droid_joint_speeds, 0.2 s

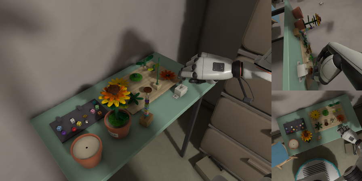R joints 68 44 102 -75 -92 26, 501 -399 856, 71 -6 -70, 49 76 42, 9, tips 25 45 155, 25 88 157, 9 62 105, -14 57 94, -30 56 85. Torso joints 497. Base. Camera 156 181 1368, 57 -48 -67, -65 -76 -2

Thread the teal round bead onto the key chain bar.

[-0.07, -0.22, 0.08, -0.16, 0.31, 0.70, 0.94, 0.000, 0.000, 0.000, 0.000, 0.000, 0.000, 0.000, 0.000, 0.000, 0.000, 0.000, 0.000, 0.000, 0.000, 0.000, 0.000, 0.000, 0.000, 0.00]
